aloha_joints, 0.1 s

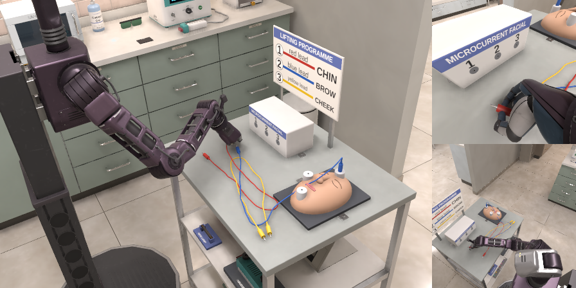R joints 27 19 -35 94 15 -81 112, 545 -82 28, 27 60 -75, 44 -77 -46, 3, tips 14 26 90, 16 46 92, 6 38 52, -8 36 47, -18 35 43. Torso joints 733. Base. Camera -95 -1254 938, 36 74 -57, 87 -48 -8
[0.464, 0.340, -0.603, 1.635, 0.269, -1.407, 1.959, 0.03, 0.014, 0.026, 0.090, 0.016, 0.046, 0.092, 0.006, 0.038, 0.052, -0.008, 0.036, 0.047, -0.018, 0.035, 0.043, 0.733, 0.000, 0.000, 0.000]

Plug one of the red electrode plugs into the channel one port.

[0.618, 0.348, -0.734, 1.481, 0.403, -1.418, 2.254, 0.00, 0.017, 0.042, 0.082, 0.019, 0.030, 0.081, 0.006, 0.038, 0.053, -0.008, 0.036, 0.047, -0.018, 0.034, 0.043, 0.733, 0.000, 0.000, 0.000]
